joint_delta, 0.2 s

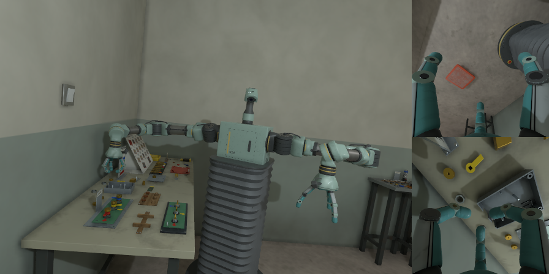R joints 56 84 -60 77 -126 102 81, 380 -651 85, 2 -3 -100, 50 87 -2, 36, tips 0 -26 133, 23 13 132, -22 13 132. L joints 74 90 -69 131 -125 114 -83, 301 421 151, 0 0 -100, 7 -100 0, 142, tips 0 82 147, 71 -41 147, -71 -41 147. Torso joints 342. Base. Camera 1314 357 488, -90 -43 -11, -44 89 11

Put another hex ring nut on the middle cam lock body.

R495462503344503467427501t500500500i500500500m500500500 L500500500500500501500500 B500500500
